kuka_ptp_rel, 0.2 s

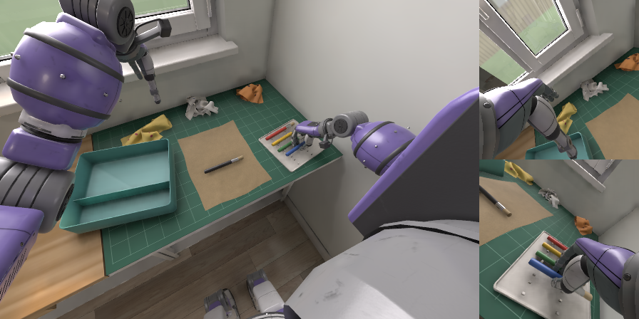R joints 4 51 -1 91 60 -45 -16, 405 -416 39, 0 0 -100, 98 21 0, 11, tips 15 33 124, 24 59 125, 7 59 125, -10 42 56. L joints 73 7 -43 85 21 -97 42, 581 11 307, 0 0 -100, -100 0 0, 96, tips 15 12 123, 21 -106 124, 4 -106 125, -13 -107 122. Torso joints 518. Base. Head -23 56. Camera 94 -28 601, 51 -22 -83, -40 -92 0

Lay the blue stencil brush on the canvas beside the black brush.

R: PTP_REL {A1 -0.64, A2 -0.49, A3 0.26, A4 4.22, A5 -4.14, A6 -1.74, A7 5.37}
R: GRIP(0.0)
L: PTP_REL {A1 -0.02, A2 0.03, A3 0.02, A4 0.07, A5 0.01, A6 -0.02, A7 0.00}
